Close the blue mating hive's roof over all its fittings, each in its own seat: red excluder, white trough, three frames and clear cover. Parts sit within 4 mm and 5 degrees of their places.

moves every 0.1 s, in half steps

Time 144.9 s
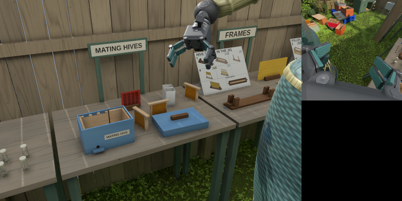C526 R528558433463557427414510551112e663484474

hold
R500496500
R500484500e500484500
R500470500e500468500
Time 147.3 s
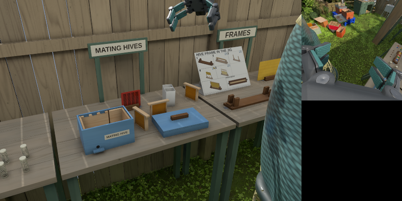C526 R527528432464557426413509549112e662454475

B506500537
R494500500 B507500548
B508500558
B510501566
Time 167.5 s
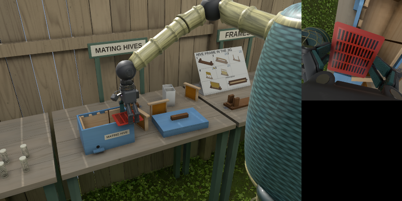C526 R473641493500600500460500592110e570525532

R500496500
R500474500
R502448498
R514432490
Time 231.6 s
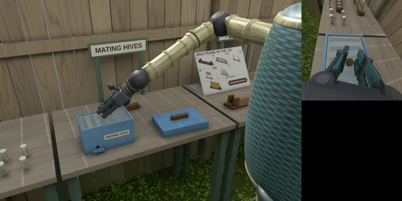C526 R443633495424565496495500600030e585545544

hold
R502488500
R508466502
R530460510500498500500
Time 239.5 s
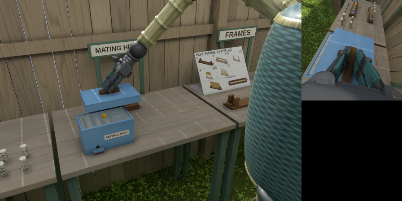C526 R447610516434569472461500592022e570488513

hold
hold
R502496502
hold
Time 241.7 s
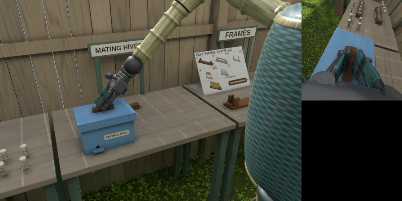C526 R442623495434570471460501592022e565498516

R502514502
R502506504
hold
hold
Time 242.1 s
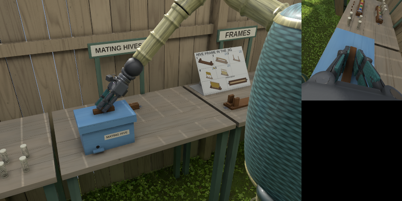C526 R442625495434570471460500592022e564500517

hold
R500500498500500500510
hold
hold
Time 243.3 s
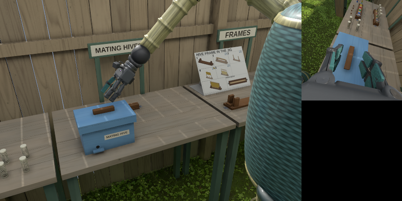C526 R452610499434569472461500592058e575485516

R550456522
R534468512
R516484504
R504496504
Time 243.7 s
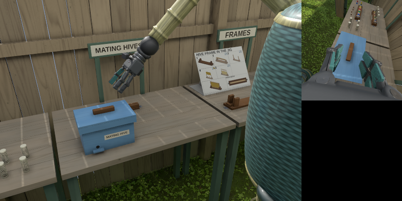C526 R460603503434569472461500592058e583478516

hold
R500500500
hold
hold
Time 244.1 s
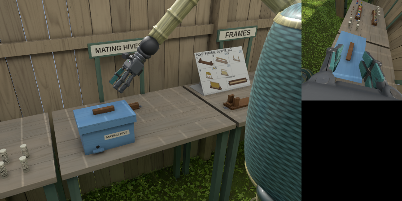C526 R460603503434570472461500592058e583478515

hold
hold
hold
hold
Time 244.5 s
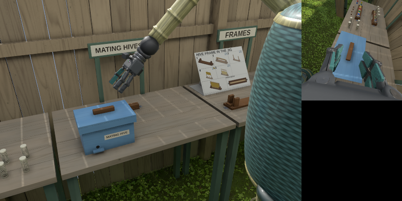C526 R460603503434570472461500592058e583478515

hold
hold
hold
hold
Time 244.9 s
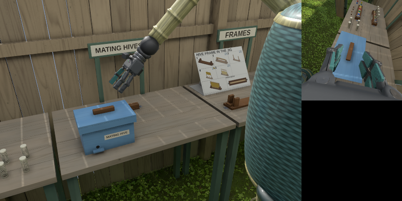C526 R460603503434570472461500592058e583478515

done
